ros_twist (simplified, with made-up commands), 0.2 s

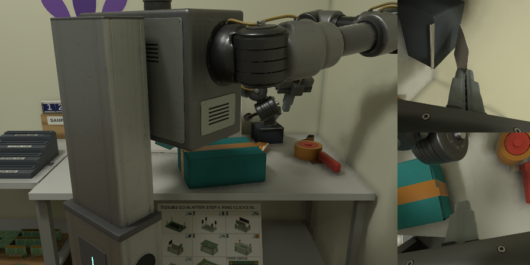R 528 -89 250, 26 33 -91, 79 -62 0, 0. L 766 96 152, 86 39 -32, 24 25 94, 0. Base. Camera -523 -612 517, 72 62 -30, 65 -76 -1

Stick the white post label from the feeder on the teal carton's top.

right_twist: {linear: {x: 0.000, y: 0.000, z: 0.000}, angular: {x: 0.00, y: 0.00, z: 0.00}}
right_gripper: {position: 0.000}
left_twist: {linear: {x: 0.000, y: -0.004, z: 0.005}, angular: {x: 0.00, y: 0.00, z: 0.00}}
left_gripper: {position: 0.000}
cmd_vel: {linear: {x: 0.000, y: 0.000}, angular: {z: 0.00}}
